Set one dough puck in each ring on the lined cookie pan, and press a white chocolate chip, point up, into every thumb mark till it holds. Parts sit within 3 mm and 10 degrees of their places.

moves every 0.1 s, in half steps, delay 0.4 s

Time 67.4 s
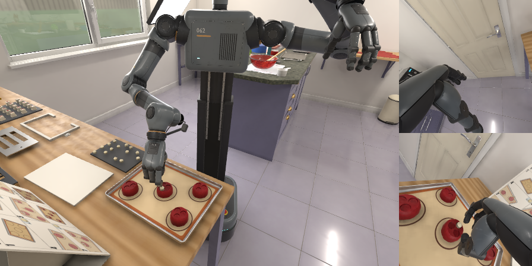C531 R468625382500600499486499401013t517526607i526566609m506544575r487540566e427579485 L598528399500600500490500599096t517513622i529394623m506393625r482393621e647531479

R442500580502508499500e457476581
R440500579500508500500e462472584
R440504579500510500500e469470586
R441506578502510499500
R446516573502508499500
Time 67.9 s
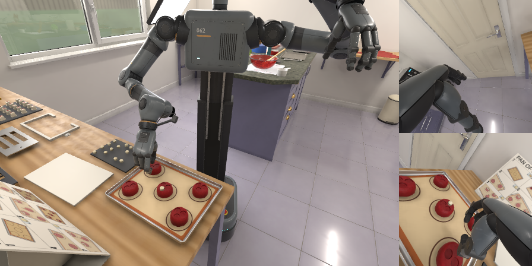C531 R457624398500600500480500402015t517525607i526568609m506544575r487540566e419578500 L598528399500600500490500599096t517513622i529394623m506393625r482393621e647532479

R453524562501508502500
R466534543501508502500
R479538526500506500500
R491532511
R497520503
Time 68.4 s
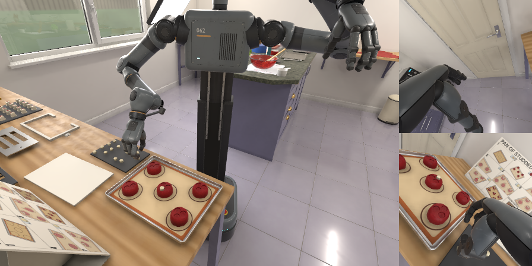C531 R441627418500600500473500404015t517525607i526568609m506544575r487540566e412569523 L598528399500600500490500599096t517513622i529394623m506393625r482393621e647532479

hold
R500502500
hold
hold
R499508498t501505500i500495500
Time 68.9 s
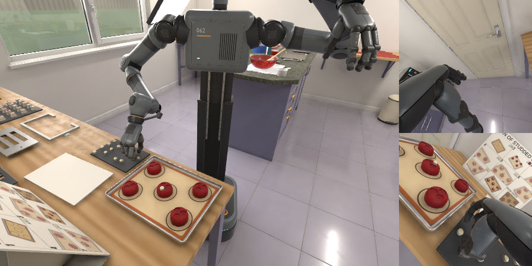C531 R437634423500600500469500405015t517525607i526568609m506544575r487540566e413568530 L598528399500600500490500599096t517513622i529394623m506393625r482393621e647532479

R499518498
R499518498i499495500
R499514498i500495500
Rt500501500i500495500
Rt500502500i500495500
Rt500503500i500495500
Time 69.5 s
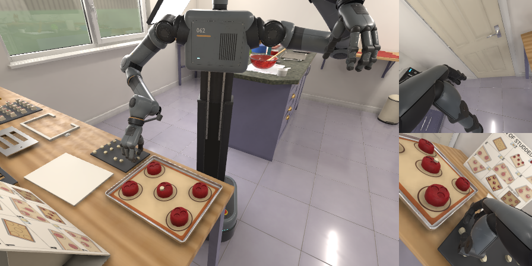C531 R437636423500600500469500405008t517529607i525564609m506544575r487540566e414569530 L598528399500600500490500599096t517513622i529394623m506393625r482393621e647532479

Rt500503500i500495500
Rt500499500i500499499
Rt500502499i500498498m500500499r500500499
Rt501503498m500500497r500500498
Rt501505498i500496498r500500497
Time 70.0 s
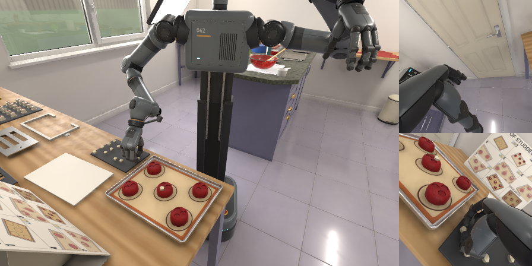C531 R437638423500600500469500405002t517531608i525557609m506544575r487540566e414570530 L598528399500600500490500599096t517513622i529394623m506393625r482393621e647531479

Rm500500497r500500497
Rm500500497r500500497
R500490500t501505499i500495498m500500497
R502478499m500500497r500501498
R504460494500496500500t501506498i500494497m500500497r500501498e480480490
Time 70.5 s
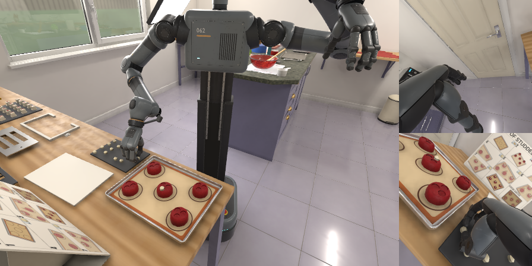C531 R437638423500600500469500405002t517532607i525556609m506544572r487540564e414570530 L598528399500600500490500599096t517513622i529394623m506393625r482393621e647532479

R511446482500490500500
R527446455500488500500t501507497i499493496m500500497r500501497
R544458429500488500500
R553472413502486499500
R557486410502486499500m500501499r500501499
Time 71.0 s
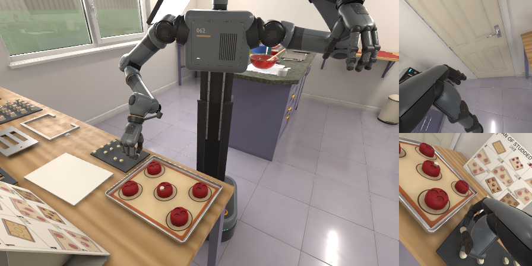C531 R438631422500600500471500404001t517532607i525556609m506544567r487541560e412568529 L598528399500600500490500599096t517513622i529394623m506393625r482393621e647532479

R559494409500486500500
R559498409498486501500
R557498412498486501500
R557500410498486501500
R557500410500486500500
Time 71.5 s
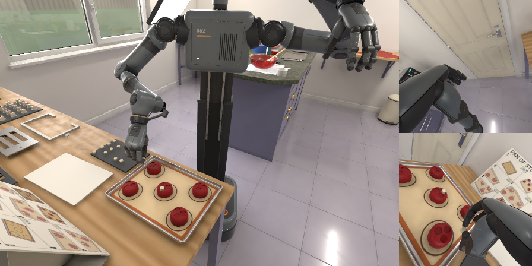C531 R450623402500600501483501401002t517532607i525556609m506544564r487542557e413572509 L598528399500600500490500599096t517513622i529394623m506393625r482393621e647532479

R559500409499486498500
R559500409497486499500
R557500410498486501500
R555498412498486501500
R551500418497486499500e557470424
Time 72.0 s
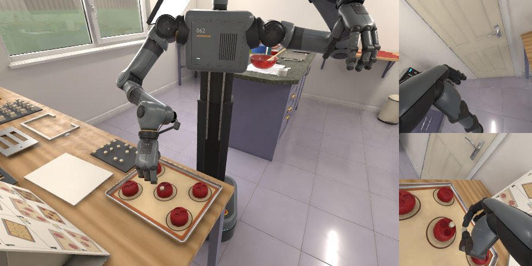C531 R466623377500600501496501400002t517532607i525556609m506545564r486543557e423576484 L598528399501600500490500599096t517513622i529394623m506393625r482393621e647532479

R541510434497488499500e550472441
R529516453497492499500
R515520476
R504516492
R498510501500500500500
